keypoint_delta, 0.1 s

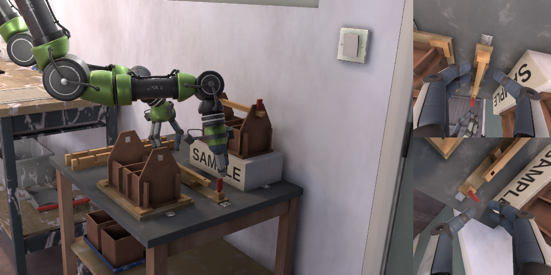R 58 447 1151, 19 89 41, -6 -40 91, 22, tips 0 -20 146, 12 19 147, -12 19 146. L -104 470 1362, 22 93 -29, 73 4 68, 40, tips 0 29 145, 12 -28 147, -12 -28 147. Base. Camera 553, 1 30 95, 100 -3 0

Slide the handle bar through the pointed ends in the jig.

R500500500501502496500498504t500500500i500500500m500499500 L500507501496500495506500504t500495500i500505500m500505500 B500500500
